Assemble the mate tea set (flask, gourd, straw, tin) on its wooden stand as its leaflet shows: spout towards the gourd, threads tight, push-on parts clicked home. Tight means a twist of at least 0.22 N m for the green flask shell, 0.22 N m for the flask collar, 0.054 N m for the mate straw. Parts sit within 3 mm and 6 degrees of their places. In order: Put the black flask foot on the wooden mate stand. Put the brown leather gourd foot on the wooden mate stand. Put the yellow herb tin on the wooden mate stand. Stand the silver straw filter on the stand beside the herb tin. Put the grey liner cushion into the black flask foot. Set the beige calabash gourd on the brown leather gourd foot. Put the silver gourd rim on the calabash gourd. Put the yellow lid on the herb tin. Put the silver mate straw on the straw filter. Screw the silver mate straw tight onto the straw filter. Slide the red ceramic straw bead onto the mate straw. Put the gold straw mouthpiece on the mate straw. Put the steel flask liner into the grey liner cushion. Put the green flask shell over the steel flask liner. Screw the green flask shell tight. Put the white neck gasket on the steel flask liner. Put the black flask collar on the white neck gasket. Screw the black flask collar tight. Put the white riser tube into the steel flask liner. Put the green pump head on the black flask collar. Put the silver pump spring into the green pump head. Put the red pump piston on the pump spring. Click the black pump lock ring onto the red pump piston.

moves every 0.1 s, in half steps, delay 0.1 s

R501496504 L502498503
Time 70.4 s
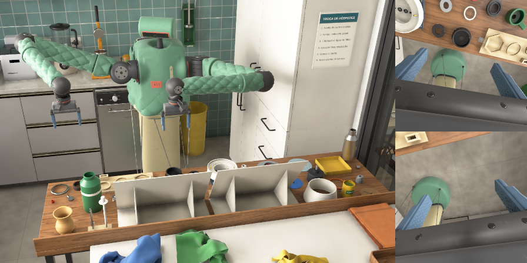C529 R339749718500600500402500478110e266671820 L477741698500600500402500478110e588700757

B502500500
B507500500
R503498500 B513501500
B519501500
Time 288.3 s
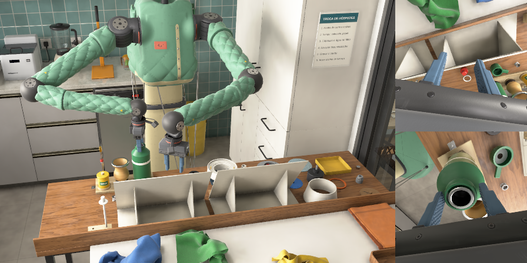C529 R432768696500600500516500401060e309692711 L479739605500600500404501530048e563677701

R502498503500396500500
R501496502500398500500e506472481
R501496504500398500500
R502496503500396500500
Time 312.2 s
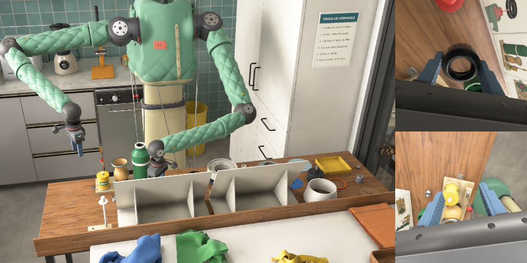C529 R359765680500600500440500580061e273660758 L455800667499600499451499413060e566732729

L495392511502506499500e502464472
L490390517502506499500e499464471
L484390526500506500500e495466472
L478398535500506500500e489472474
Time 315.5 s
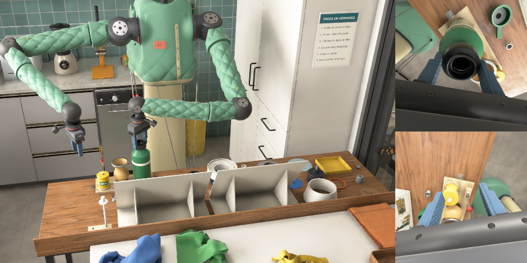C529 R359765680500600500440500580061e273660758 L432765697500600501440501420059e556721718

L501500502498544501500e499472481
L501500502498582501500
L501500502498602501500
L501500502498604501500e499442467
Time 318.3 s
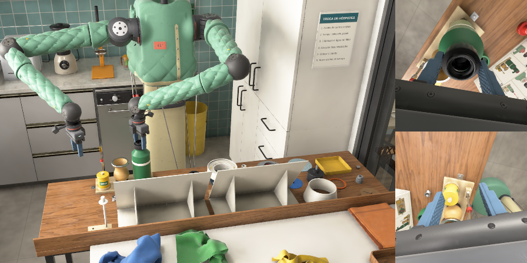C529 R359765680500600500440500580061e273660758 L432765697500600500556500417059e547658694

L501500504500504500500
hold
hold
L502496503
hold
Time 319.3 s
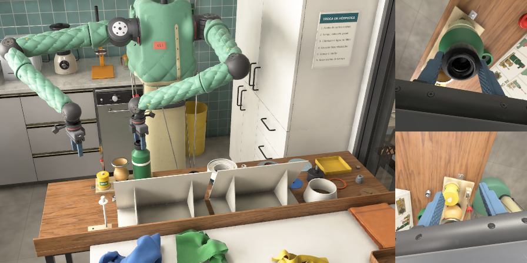C529 R359765680500600500440500580061e273660758 L432765697500600500554500416065e547658694

L501496502
hold
L501500502
L502504503500496500500
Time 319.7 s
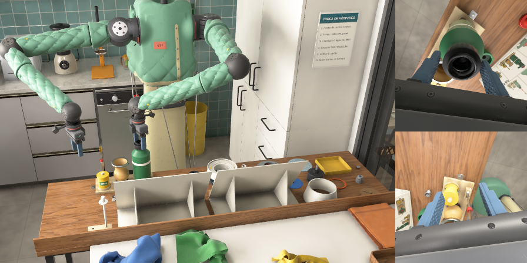C529 R359765680500600500440500580061e273660758 L432765697500600500554500416069e547658694

L502504503500464500500
L501500502500424500500
L501498502500400500500e505534504
L502498503500394500500
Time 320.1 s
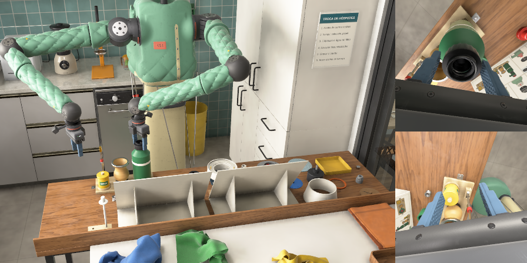C529 R359765680500600500440500580061e273660758 L432766697500600500581500441069e549662695

L502498503500396500500
L502498503500394500500
L500498503500394500500e505538507
L502498503500396500500
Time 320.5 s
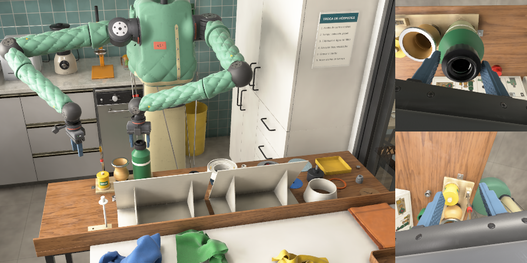C529 R359765680500600500440500580061e273660758 L432766697500600500599500516069e552670696

L501496502500396500500
L502498503500394500500
L502498503500394500500e501540509
L502498503499394498500
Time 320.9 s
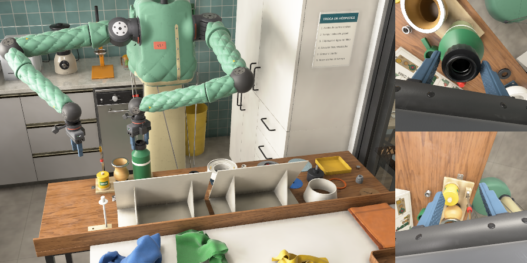C529 R359765680500600500440500580061e273660758 L432766697500600500559500581069e555678699

L501496502500394500500
L501498502500394500500
L501498502500396500500e499544513
L502498503500396500500
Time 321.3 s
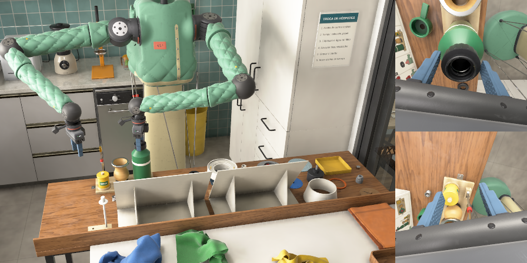C529 R359765680500600500440500580061e273660758 L432766697500600500484500599069e556688702

L502498503500396500500
L502500503500394500500
L500498503500394500500e495552518
L501496502500396500500
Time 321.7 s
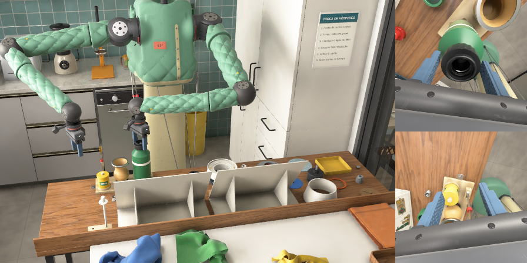C529 R359765680500600500440500580061e273660758 L432766697500600500419500559069e558699706

L502498503500394500500
L502498503500394500500e494554523
L502498503500396500500
L501498502498396501500
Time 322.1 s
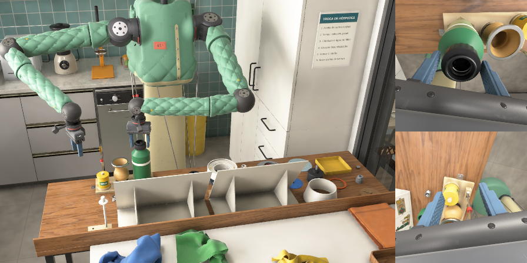C529 R359765680500600500440500580061e273660758 L432766697500600500401500485069e558710711

L502498503500394500500e486558529
L502498503500396500500
L501498502499430498500
hold
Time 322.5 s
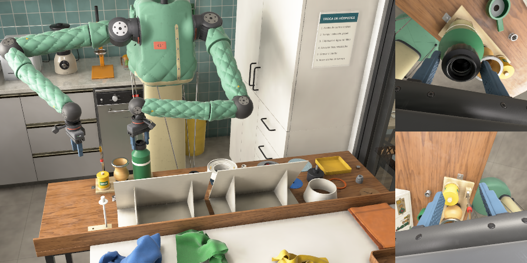C529 R359765680500600500440500580061e273660758 L432766697500600501437500422069e556722718

hold
L501498502498500501479
hold
L502496503
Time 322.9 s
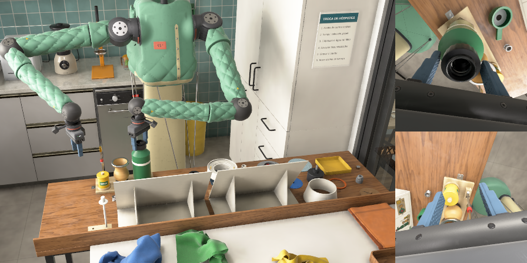C529 R359765680500600500440500580061e273660758 L432766697500600500442500418059e556722718

hold
L502496503500504500500
L502496503500536500500e495474482
L501496502500580500500
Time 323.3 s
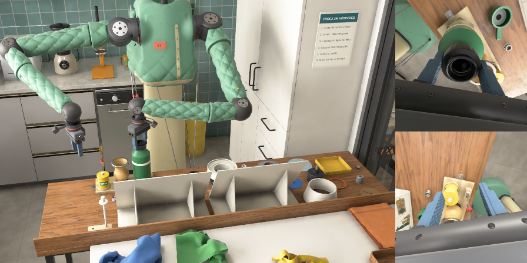C529 R359765680500600500440500580061e273660758 L432766697500600500434500425059e557720717

L501496502500604500500
L502496503500608500500e496436463
L502496503500608500500
L501496502499610498500
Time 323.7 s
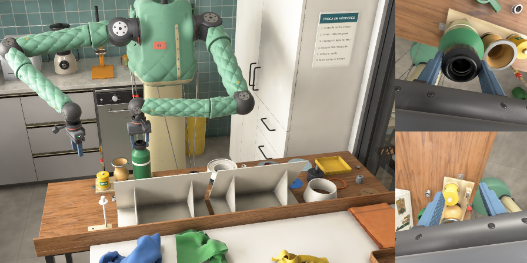C529 R359765680500600500440500580061e273660758 L432766697500600500400500495059e558707710

L501496502499608498500e489444471
L502496503500612500500
L502496503498610501500
L502496503497612500500e486446476
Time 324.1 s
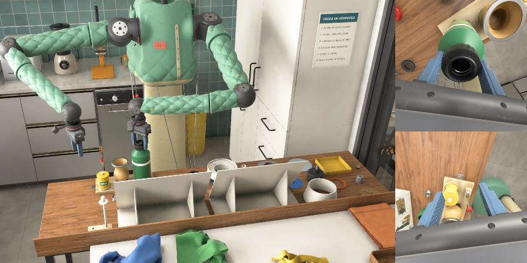C529 R359765680500600500440500580061e273660758 L432766697500600500427500569059e558696705

L501496502499610498500
L501496502500610500500
L500496503498610501500e482452481
L501494504498610501500
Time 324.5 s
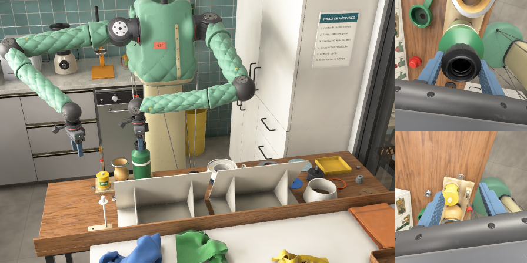C529 R359765680500600500440500580061e273660758 L432767697500600500500500600059e555684700

L501496502498610501500
L501496502498612501500
L500494503498608501500e481460487
L500494503498608501500
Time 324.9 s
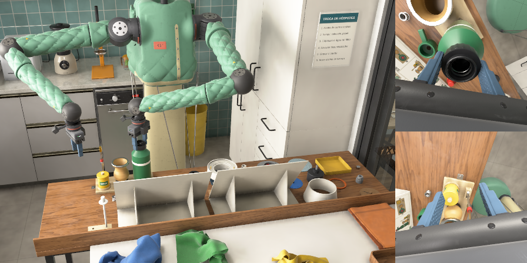C529 R359765680500600500440500580061e273660758 L432767697501600500573499568059e553675697

L500494503498608501500
L502494503500610503500e483460490
L502494503500610503500
L500494503500608503500
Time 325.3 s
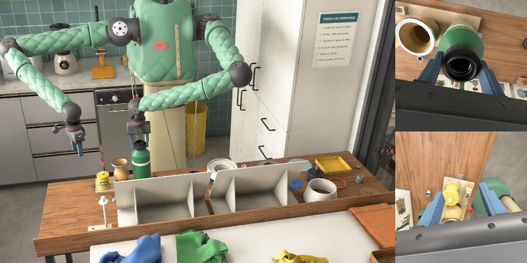C529 R359765680500600500440500580061e273660758 L432767697501600500600499494059e550666695

L500494503500612503500
L500494503500612503500
L501494504500610503500e484470494
L501494504501606502500
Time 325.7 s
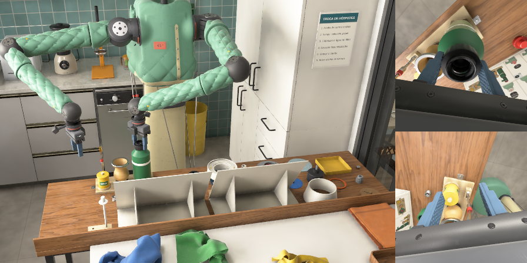C529 R359765680500600500440500580061e273660758 L432767697501600499564499423059e547659694

L501494504501574502500
L501494504501530502500
hold
hold
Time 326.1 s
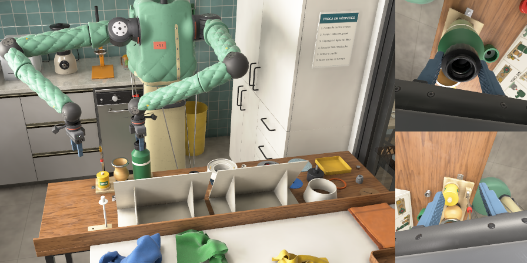C529 R359765680500600500440500580061e273660758 L432767697501600499535499406059e546656694

hold
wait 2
L501492504
hold
hold
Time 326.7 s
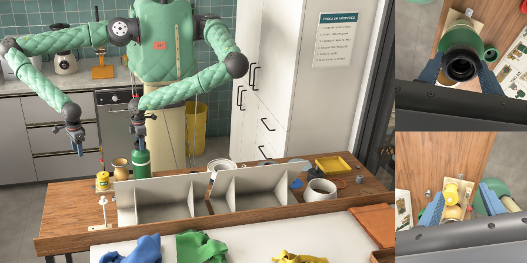C529 R359765680500600500440500580061e273660758 L432766697500600499535499406059e546656693

hold
L501494504501500502510
hold
hold
hold
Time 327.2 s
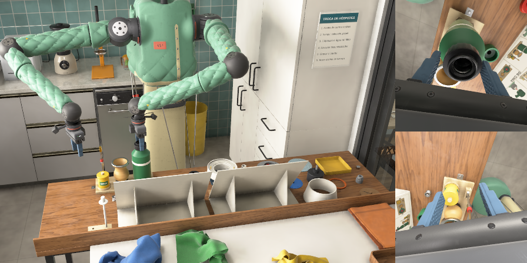C529 R359765680500600500440500580061e273660758 L432766697500600499535499406069e546656694

L503498500500484500500
L503498500500444500500
L501498502500410500500e504528502
L502498503501396502500
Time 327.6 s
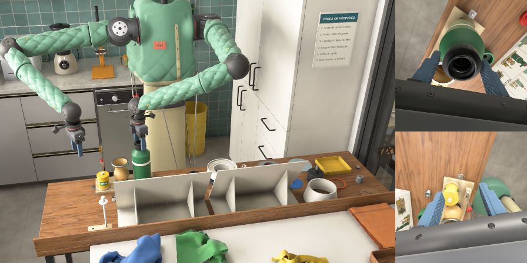C529 R359765680500600500440500580061e273660758 L432766697500600500567500425069e547659694

L502496503500396500500
L502496503500394500500
L501496502500396500500e503536505
L502498503500396500500
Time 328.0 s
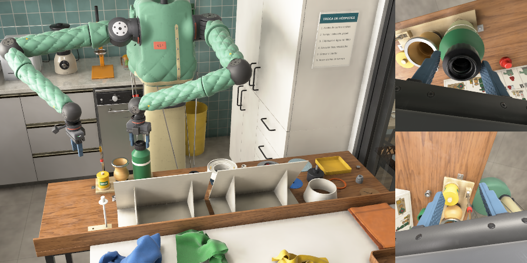C529 R359765680500600500440500580061e273660758 L432766697500600500600500494069e551666695

L501498504500396500500
L502498503500396500500e503540508
L501498502500396500500
L501498502500394500500
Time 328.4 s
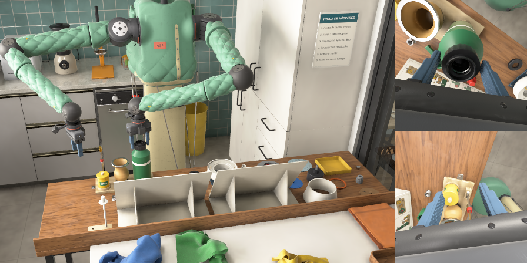C529 R359765680500600500440500580061e273660758 L432766697500600500575500566069e553674697

L502498503500396500500e504542509
L502496503500396500500
L501498502500394500500
L501498502500398500500e502546513
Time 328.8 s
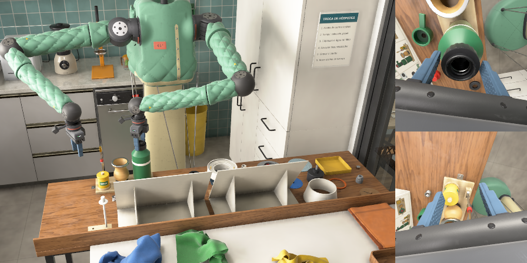C529 R359765680500600500440500580061e273660758 L432766697500600500507500600069e555683700

L501498502500396500500
L502498503500394500500
L502498503500394500500e499548516
L502496503500396500500
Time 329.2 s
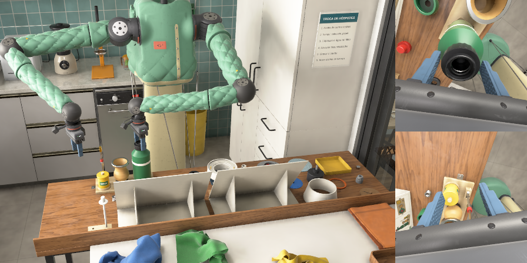C529 R359765680500600500440500580061e273660758 L432766697500600500435500576069e557693704

L502498503500396500500
L501498502498396501500e497552519
L501498502500414500500
L502498503500450500500
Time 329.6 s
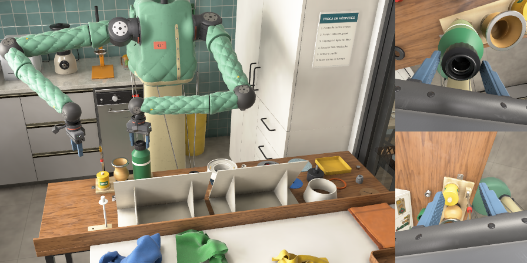C529 R359765680500600500440500580061e273660758 L432766697500600500401500514069e558703708

hold
hold
L501498502500500500479
hold
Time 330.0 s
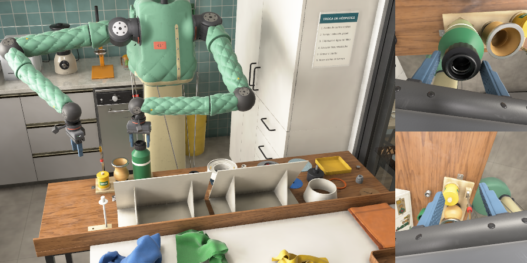C529 R359765680500600500440500580061e273660758 L432766697500600500400500507067e558704708

hold
hold
L502496503500516500500
L501496504499556498500
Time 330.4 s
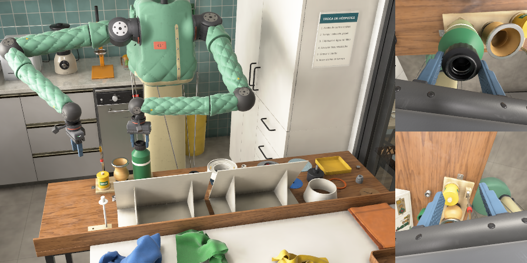C529 R359765680500600500440500580061e273660758 L432766697500600500401500512059e558704708

L501496504497590500500e488452476
L501496502500604500500
L501496502500604500500
L502496503498606501500e487448478
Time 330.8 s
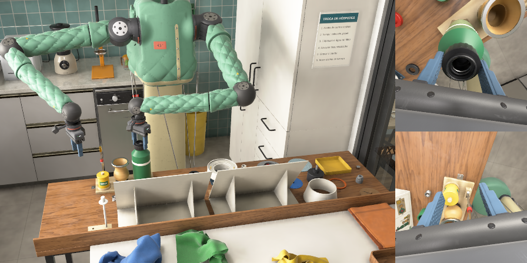C529 R359765680500600500440500580061e273660758 L432766697500600500433500574059e557693704

L502496503498604501500
L500496503500606500500
L500496503499604498500
L501496502498608501500
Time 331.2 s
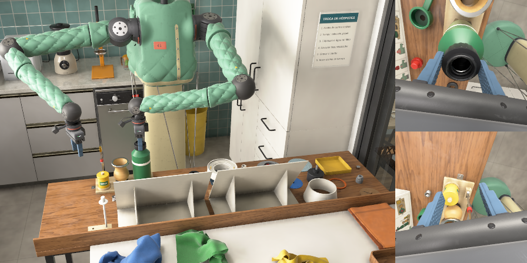C529 R359765680500600500440500580061e273660758 L432766697501600500504500600059e555683700

L502496503498606501500e485458486
L502496503498604501500
L500496503498606501500
L500498503498604501500e479462488
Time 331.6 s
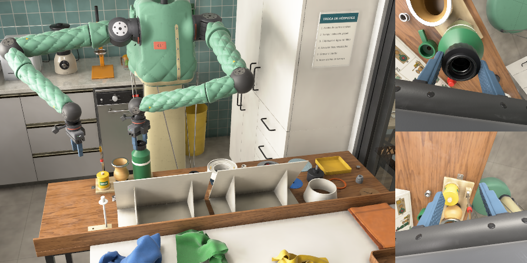C529 R359765680500600500440500580061e273660758 L432766697500600501574499568059e553674697

L501498502498604501500
L501498502498604501500
L501498502498606501500
L501496504500606503500
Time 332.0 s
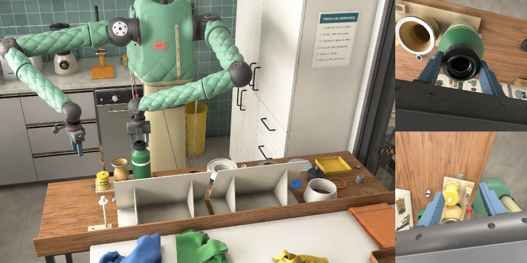C529 R359765680500600500440500580061e273660758 L432766697501600500600499496059e550666695

L501496504500604503500e481474494
L500496503500604503500
L500498503500606503500
L501498504500608503500e479476495
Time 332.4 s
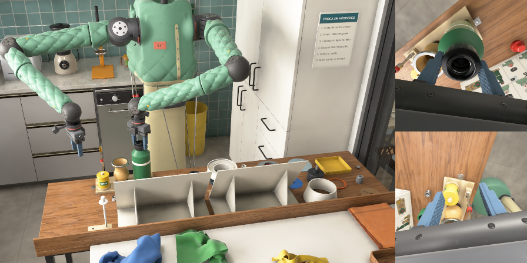C529 R359765680500600500440500580061e273660758 L432766697501600500568499427059e547659694

L501496504501588502500
L501496504501550502500
hold
hold
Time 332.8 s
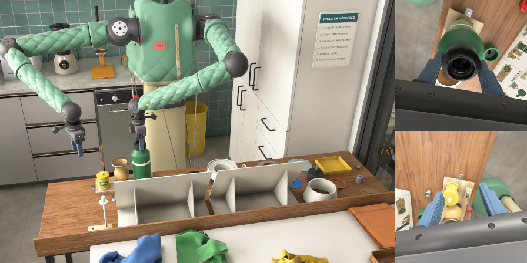C529 R359765680500600500440500580061e273660758 L432766697501600499533499406059e545655693

L502496503501500502510
L501496504501500502509
hold
L501498502
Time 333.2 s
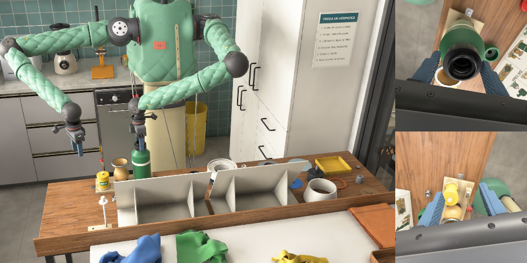C529 R359765680500600500440500580061e273660758 L432766697500600500533500406068e546655693

L501498502500496500500
L501498502500466500500
L502498503500426500500
L502498503500402500500e505536504
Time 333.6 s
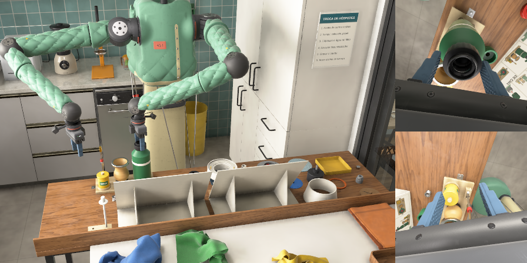C529 R359765680500600500440500580061e273660758 L432766697500600500558500418068e547658694

L502498503500398500500
L502498503500398500500e505534504
L502498503500396500500
L501496502500398500500
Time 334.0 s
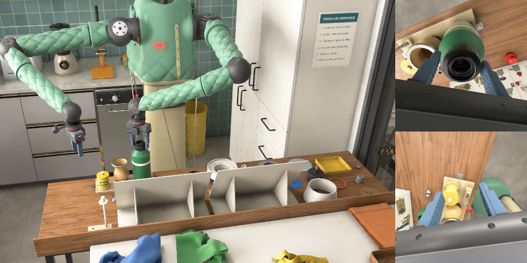C529 R359765680500600500440500580061e273660758 L432766697500600500598500481068e550665695

L501498502500398500500e505538507
L501498502500398500500
L502498503500396500500
L502498503500398500500e503540508
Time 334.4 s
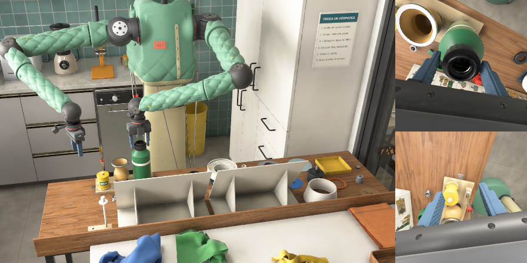C529 R359765680500600500440500580061e273660758 L432766697500600500584500554068e552672697

L502496503500396500500
L501496502500396500500
L501498502500398500500e502542510
L502498503500398500500
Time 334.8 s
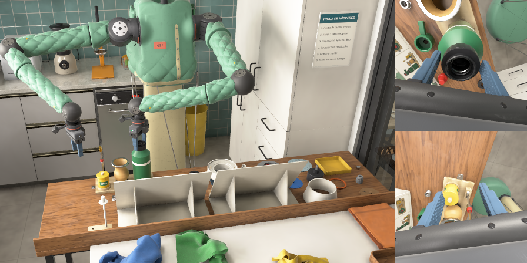C529 R359765680500600500440500580061e273660758 L432766697500600500523500597068e555681699

L502498503500398500500
L502498503500398500500
L501498502500398500500e499544513
L501498502500398500500
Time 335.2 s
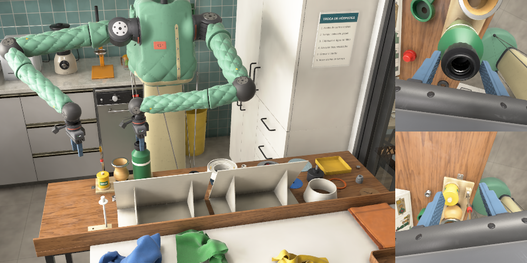C529 R359765680500600500440500580061e273660758 L432766697500600500450500586068e557690703

L501498502500396500500
L501498504500396500500
L502498503500396500500e494548519
L502498503500396500500
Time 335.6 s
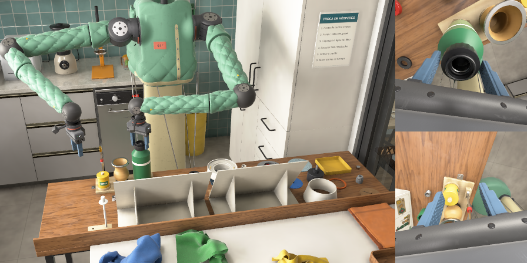C529 R359765680500600500440500580061e273660758 L432766697500600501404500527068e558701707

L501496502499400498500
L502498503500430500500
L501498502498474501500
hold
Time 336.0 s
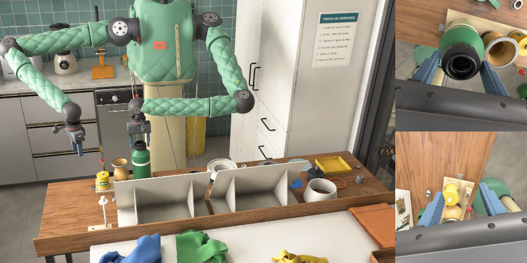C529 R359765680500600500440500580061e273660758 L432766697500600500403500478068e558709711

L502498503500500500480
hold
hold
hold
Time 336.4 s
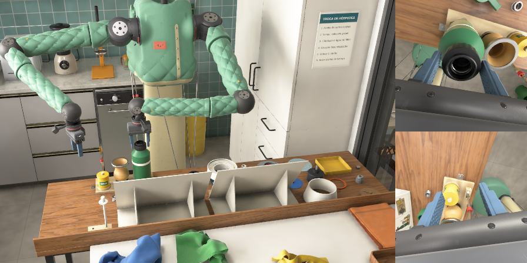C529 R359765680500600500440500580061e273660758 L432766697500600500403500477060e558709711

L500496503500504500500
L500496503500536500500e491476484
L502496503498578501500
L501496502498600501500
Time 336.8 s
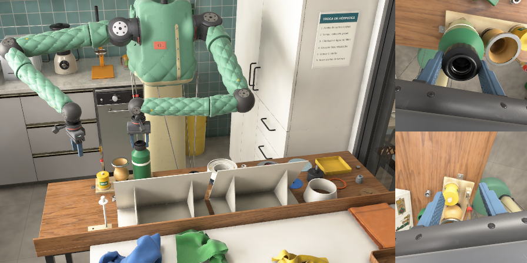C529 R359765680500600500440500580061e273660758 L432766697500600500400500506059e558704708

L500496503498604501500e489446474
L500496503500606500500
L501496504500608500500
L501496504498606501500
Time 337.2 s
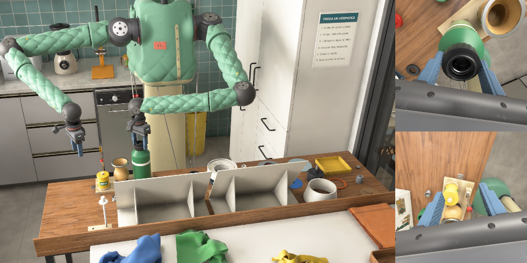C529 R359765680500600500440500580061e273660758 L432766697500600500433500574059e557693703

L502496503498606501500e487454482
L501496502500606500500
L500498503500608500500
L501498504500608500500e483452483
